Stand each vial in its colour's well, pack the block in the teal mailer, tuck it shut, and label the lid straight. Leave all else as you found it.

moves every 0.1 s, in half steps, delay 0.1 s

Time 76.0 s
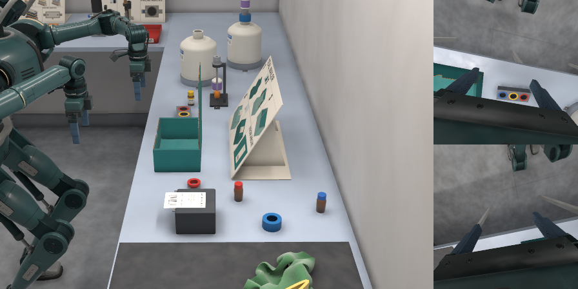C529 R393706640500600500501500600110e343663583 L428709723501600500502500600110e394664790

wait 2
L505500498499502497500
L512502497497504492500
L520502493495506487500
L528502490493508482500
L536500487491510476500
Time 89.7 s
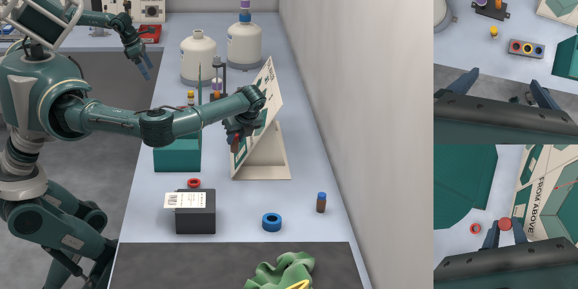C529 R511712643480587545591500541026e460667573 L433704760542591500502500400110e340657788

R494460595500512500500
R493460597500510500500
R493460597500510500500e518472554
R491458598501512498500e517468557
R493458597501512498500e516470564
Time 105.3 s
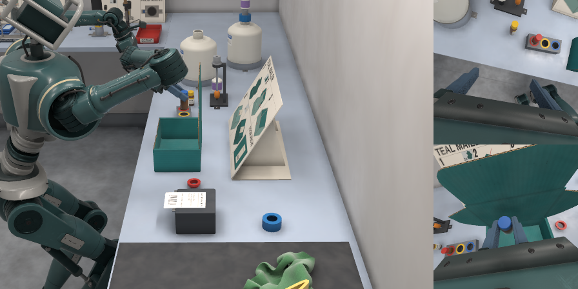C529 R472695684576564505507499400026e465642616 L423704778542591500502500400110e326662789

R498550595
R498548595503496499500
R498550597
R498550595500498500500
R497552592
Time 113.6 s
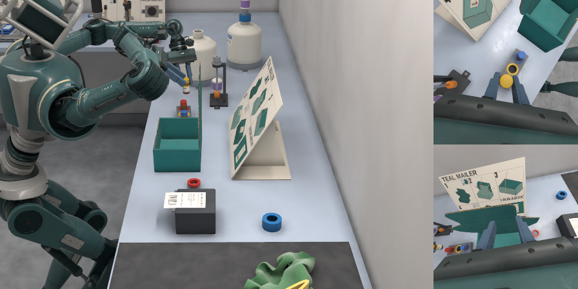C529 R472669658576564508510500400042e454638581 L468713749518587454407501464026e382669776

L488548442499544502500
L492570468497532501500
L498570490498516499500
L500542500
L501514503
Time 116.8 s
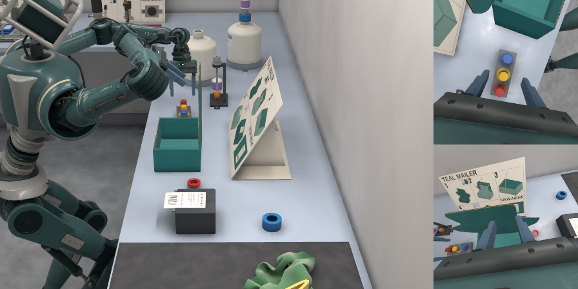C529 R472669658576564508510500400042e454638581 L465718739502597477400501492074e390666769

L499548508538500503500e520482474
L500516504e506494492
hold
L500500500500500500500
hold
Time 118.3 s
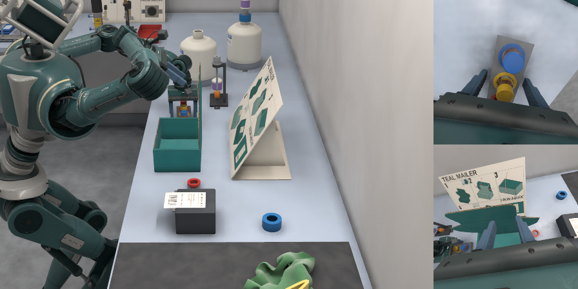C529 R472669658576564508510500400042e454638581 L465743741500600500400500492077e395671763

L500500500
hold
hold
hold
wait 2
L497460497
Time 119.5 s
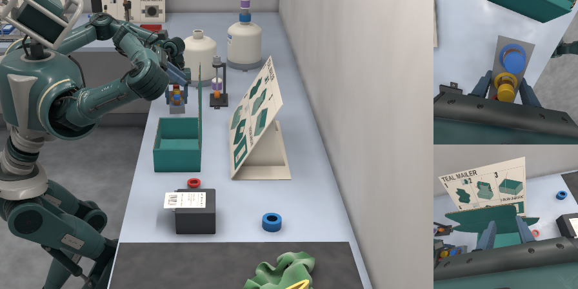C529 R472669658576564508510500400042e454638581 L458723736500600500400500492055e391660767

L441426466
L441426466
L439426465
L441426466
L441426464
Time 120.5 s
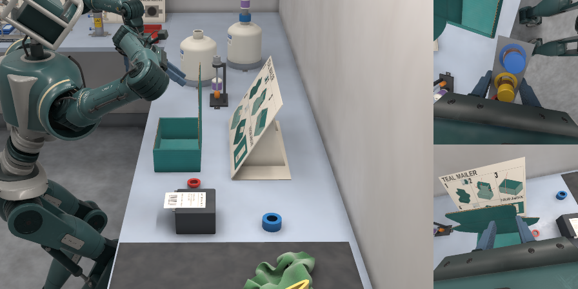C529 R472669658576564508510500400042e454638581 L427686719500600500400500492055e372637770

L466458479
L488484493
hold
hold
L501500498500502500500 B500501499
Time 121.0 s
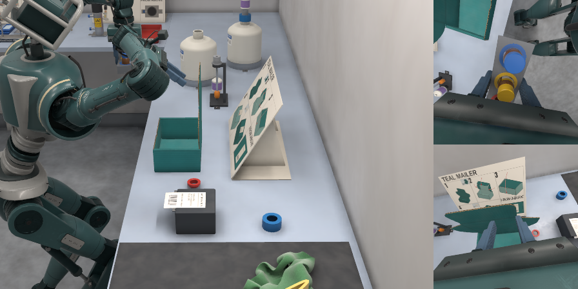C529 R472669658576564508510500400042e454638581 L420677714500600500400500492055e368632769

B498503492
L500498500 B495506479
B492511464
B489516451
B487520440
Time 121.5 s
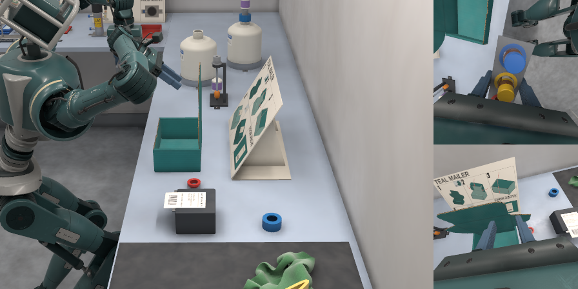C529 R469669652577564503504500400042e447638577 L420677711500600500400500499055e372632769

B485522432
B485523429
B485523429
B485522431
B486520437
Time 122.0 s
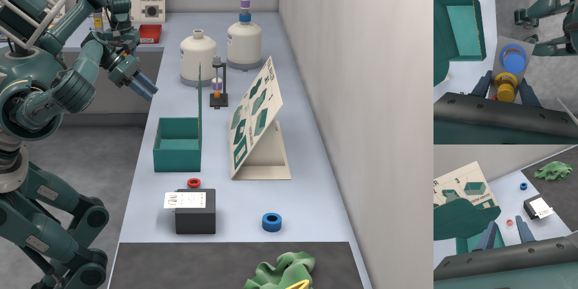C529 R450669628575564482476500403042e411638563 L419677699500600500404500527055e387632768

B488518446
B491514456
B494509470
B497504486
R501502498499500502500
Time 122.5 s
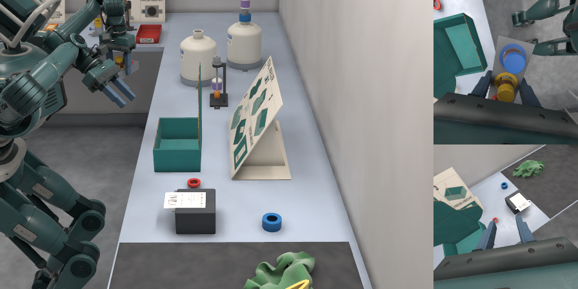C529 R435669617571564470460500408042e383638559 L417677692500600500409500542055e398632765

R500500500
hold
hold
hold
R500504500 L500502500
R500514500e500514500 L500512500e500514500
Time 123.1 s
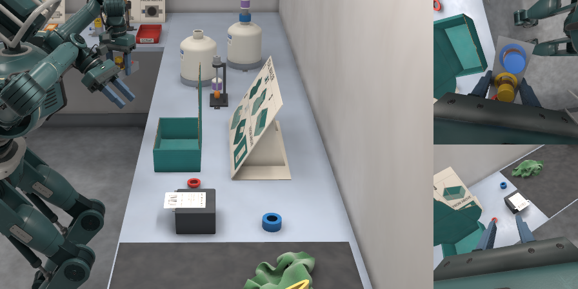C529 R435669617570564470460500408042e383638559 L417677692500600500409500542055e398632765

R500526500e500528500 L500524500e500528500
R500538500e500538500 L500536500e500538500
R500546500e500542500 L500544500e500540500
R500552500e503546499 L500552500e502546501
R500546500e503544499 L500546500e502544501
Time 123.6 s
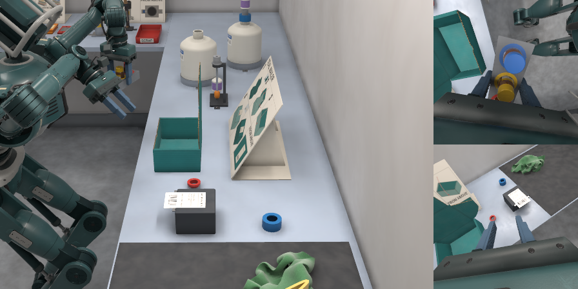C529 R435679617570565470460500408042e383645559 L417687692500600500409500542055e399639765

R500542500e500542500 L500540500e500540500
R498540499e498540499 L500538500e498540499
R500540500e500542500 L500538500e500540500
R500538500e500540500 L500536500e498540499
R500542500e500542500 L500540500e500542500
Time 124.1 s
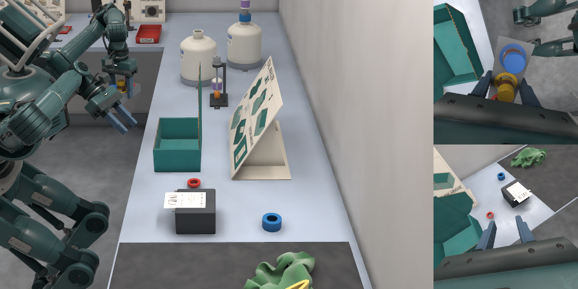C529 R435691617570564470460500408042e383657559 L417698692500600500409500542055e399651765

R500542500e500542500 L498540499e500542500
R500542500e500542500 L498538499e500540500
R500540500e500540500 L500538500e498540499
R500540500e500540500 L500538500e498540499
R500538500e500540500 L500538500e500540500
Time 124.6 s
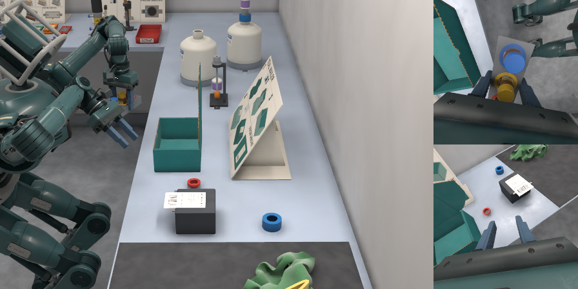C529 R435702617570564470460500408042e383668559 L417710692500600500409500542055e399663765

R498540499e500540500 L500538500e500540500
R500534500e498538499 L500534500e498538499
R500524500e497532501 L500522500e496530498
Re497516501 L500508500e496516498
hold
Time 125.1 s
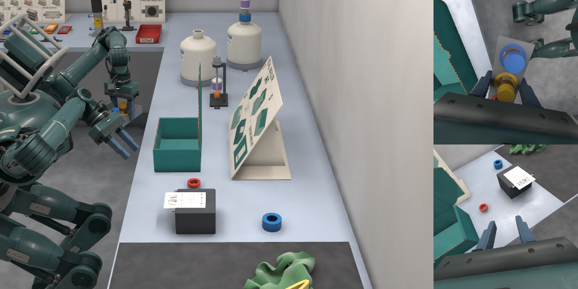C529 R435711617570564470461500408042e383679559 L417718692500600500409500542055e399673765

hold
hold
hold
L534486486500490500500
L570472473500480500500
L585470469500478500500
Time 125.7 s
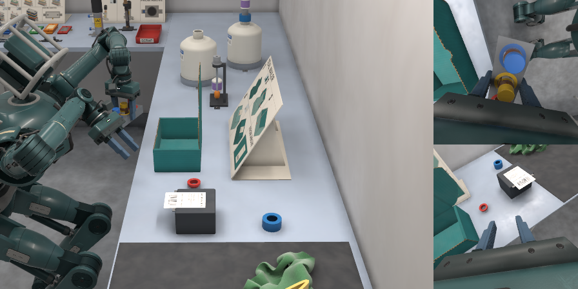C529 R435710617570564470460500408042e382679560 L418718692500600500409500541055e399673763

L585476469500476500500
L586484467501476498500
L590492467501476498500e521502431
L588502466499476497500e520508428
L588508468499476497500e521516424
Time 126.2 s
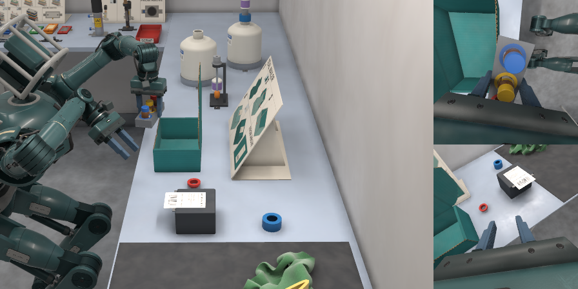C529 R435711617570564470460500408042e382679560 L443711682499600500402499518055e406673745

L588516468500478500500e521526415
L580520471500480500500
L549516482501488498500
hold
L502498501499498497500
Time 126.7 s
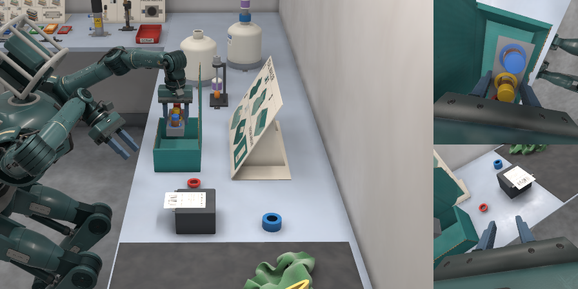C529 R435711617570565470460500408042e382679559 L463716675499600500400499500055e411679725

hold
L500498500
L498504499
L496534494500502500500
L492566492500504500500
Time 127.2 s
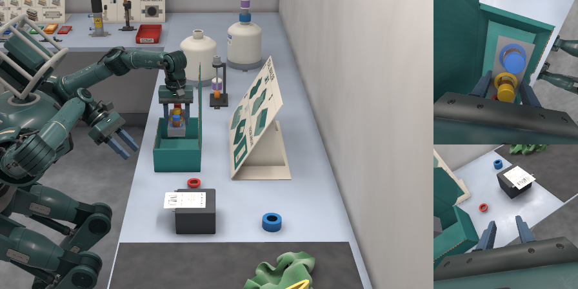C529 R435711617570564470460500408042e382679559 L464716675500600500400500499055e411679726

L492580494
L496578498
L499572497
L500562500
L498544499
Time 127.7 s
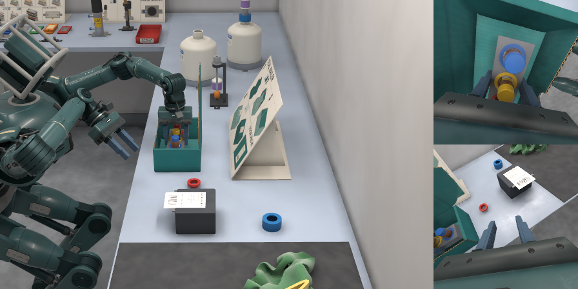C529 R435711617570564470460500408042e382679559 L463736674500600500400500501055e415686732

L500526500500500500513
L500512500
hold
hold
hold
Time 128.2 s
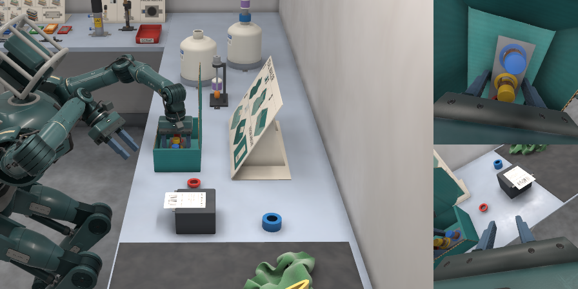C529 R435711617570564470460500408042e382679559 L462743674500600500400500501068e416689733

hold
R531492504497472501488 L500458500
R559484510496442500500 L500416500
R570480508494430499500 L500398500
R570478510492428499500 L500402504500500500462
R567478511494430499500 L501408522492498499500
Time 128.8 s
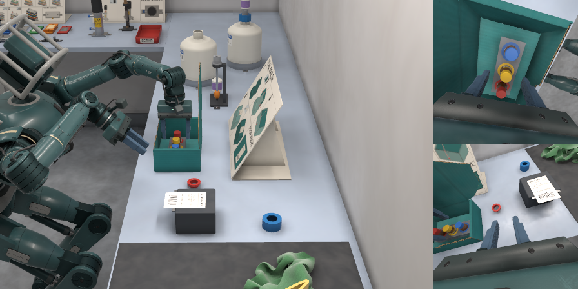C529 R447707619576564497499496400030e379688553 L462726674500600500400500501068e413684730

R564478512494430499500e489528485 L502416542486498496500e480464542
R563478512494430499500e501516494 L504428562480498496500e481470570
R562478507494428499500 L504436571475498493500
R562478507494430499500 L505442576475496493500
R560478508494430498500 L505442576474496495500
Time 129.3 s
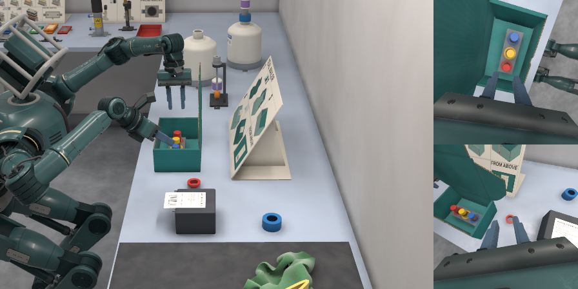C529 R463702621566566536555490417030e378695550 L463707686504599485400504499032e408676743

R556478507494432498500 L507444575472498495500
R555478504493434497500 L509446576473498493500
R549480502493440497500 L514456569473498493500
R543482501494448498500 L520468561474496495500
R537486501496456498500 L527478559474496495500
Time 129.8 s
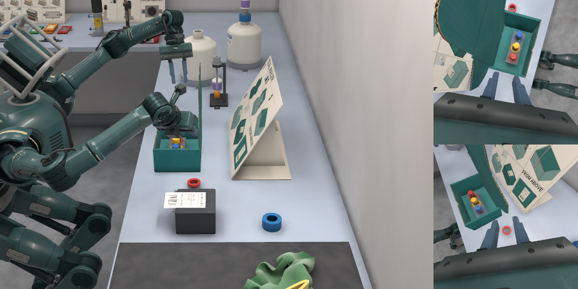C529 R479697623531569565594486470030e396693562 L466691708512590458401510494030e402677763

R522492501498474499500 L541492561468496493500
L558508562465496491500
L568530551466496492500
L566540535473496493500
L542530518485498496500
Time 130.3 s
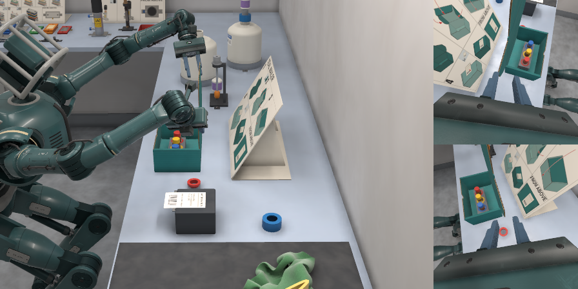C529 R482695623520570569598486486030e405691573 L478692722518575436402513488030e403687771

hold
hold
hold
R507516518500494504492 L501528478501508509492
R511532535501488509500 L500554454501516518500
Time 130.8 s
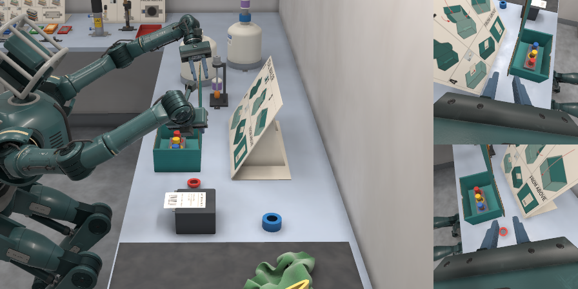C529 R482695623521570569598486485030e405691573 L483695724520570431402514486030e405690771

R512544544499486513500 L504564445500518520500
R502540540499488513500 L500550454500516515500
R500538541501488513500 L497528471501510509500
R500536535501488513500 L500510489
R499522522
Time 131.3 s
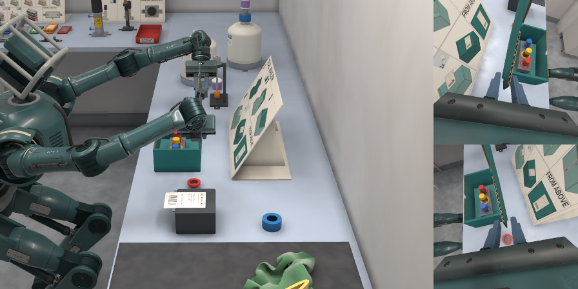C529 R484707635503571570600498498022e412694582 L483708713500571430400500500022e412695760

R499508506499498502500
R500500500
R500498500500500500478 L499500502500500500478
hold
hold
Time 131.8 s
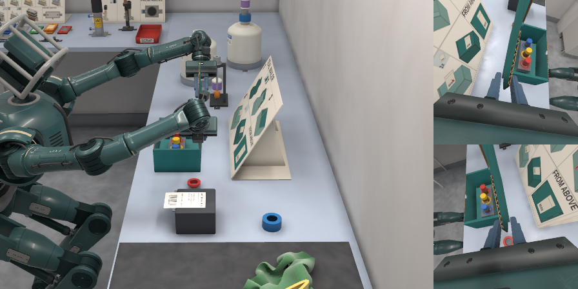C529 R484708636500571570600500500017e414695585 L483708713501571430400500500016e412695759

hold
hold
hold
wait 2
R496500500500516500500 L496500500500484500500
R488500502498532499500e461498433 L488498497499468502500e463496576
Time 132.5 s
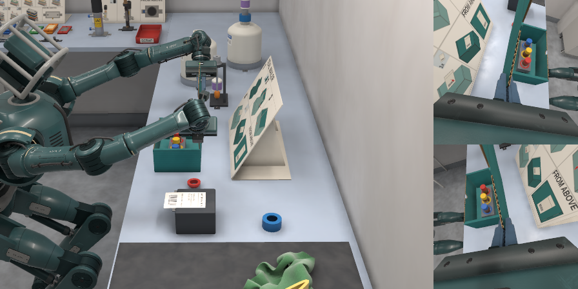C529 R484708636501571570600500499002e414695585 L483708713501571430400500498002e412695760

R481502503498542499500e448496423 L480498496500458500500
R478504506499548497500 L476498494500452500500
R476504509499552497500 L473500491499448497500
R476506511499554497500 L474500489499446497500
R477506514500556496500 L475500487497446497500
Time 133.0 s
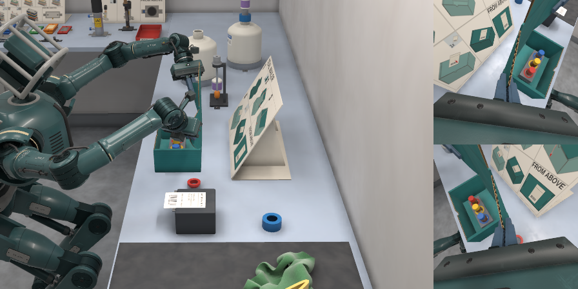C529 R479708638532571563590498456002e401694567 L478708712533571437410502456002e399693781

R478508515501556494500 L477502483498448495500
R480510516501556492500 L477504482496446494500
R480512516503554493500 L476506479497446492500
R482514516504552491500e487462510 L478508480495448491500
R484516517504552486500 L480510481494452489500
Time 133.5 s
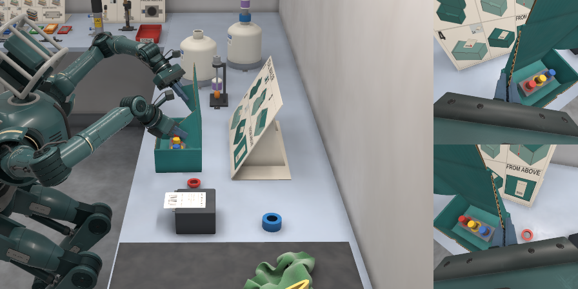C529 R472709642565564540556494418002e391688560 L471709708566565461445507417002e388685787

R487516516504550485500 L483512480492454488500
R489518515506548485500 L486512481492456488500e515466461
R490518513507544483500 L488514482491458485500e522470455
R491520511509542480500 L488516482490460483500e529480452
R492520509508536477500 L489518485489466480500e533490453
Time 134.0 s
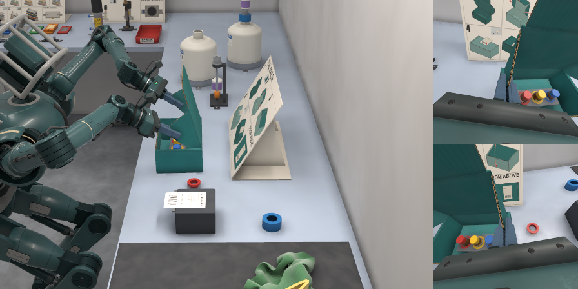C529 R468711647585551515520495402002e394680568 L467711703585551487481506402002e389676779

R493522506508532475500 L489520489488472477500e533498458
R494522504505524472500 L490522493491480476500e532506466
R494522499504516471500 L490524498491488475500e529514473
R495522496499508471500 L491524501494494473500
R496522494497506472500 L492524503498498475500
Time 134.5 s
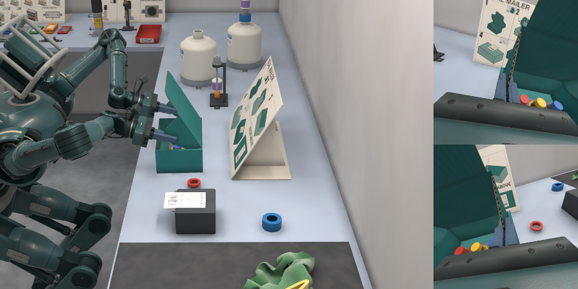C529 R465716650596526499498503400002e403680578 L464716700597526503504499400002e399676768

R499518493495502476500 L494520504501502478500
R499516491495500481500e512506514 L495518507501504483518
R501510492496502489500 L496512505499504491500
hold
hold
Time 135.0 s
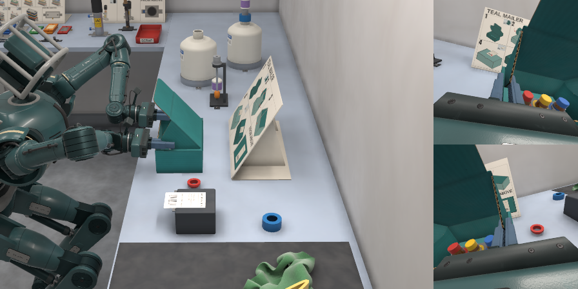C529 R464721649600506500500501400002e407683581 L463720700600505501501500400012e403681765

hold
L502502501
hold
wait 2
L461486501502500527500e469468517
L422472504503502554520e434444542
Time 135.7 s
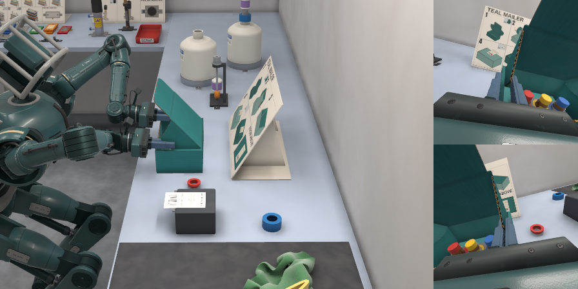C529 R464721649600506500499501400002e407683582 L462721701600509501501499400020e403681766

L419454511511512561500e410446564
L441442521518522560500e400462570
L467430527521530553500e408478563
L487422531523538547500e431496549
L499420532527542544500
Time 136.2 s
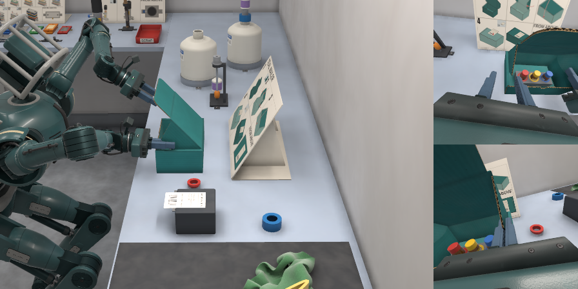C529 R464721649600506499499501400002e407683582 L446705706581558492483511402040e381670781

L503418528529546545500
L510420513526552541532
L524424489514566532500
L538432462504574521500
R502502501500500500500 L546448439503574514500
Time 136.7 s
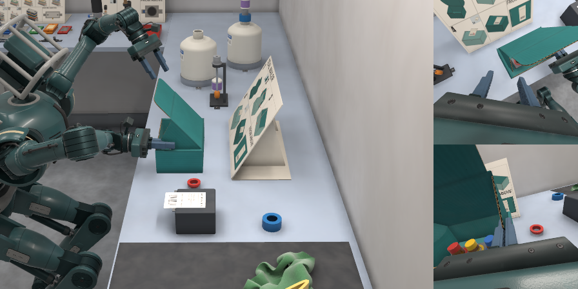C529 R464721649600506499499501400002e407683582 L450683708546585473432514428057e382669779

L545468419508572506500
L540492406516564494500
L537508398522558485500
L532516394525556482500
L527518411520544484500
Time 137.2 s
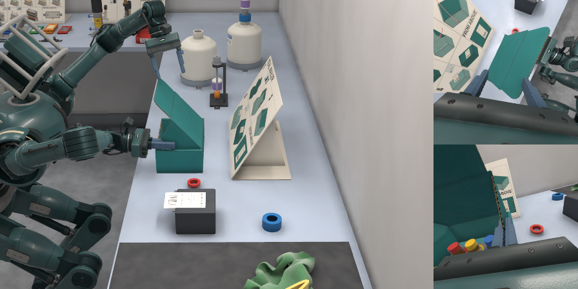C529 R464721649600506499499501400002e407683582 L460678685525590463403520483072e400668753

L514512452510524491500
hold
hold
hold
hold
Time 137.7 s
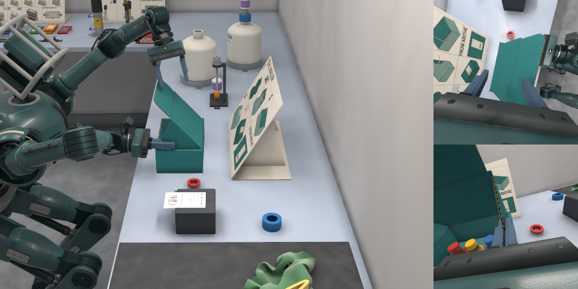C529 R464721649600506499499501400002e407683582 L463680676524591466403525500072e403668740

L491518496499500502500e498498514
L481540490499500506500
L479550493501500513500
L484556497499500522494
L490560498501500524500
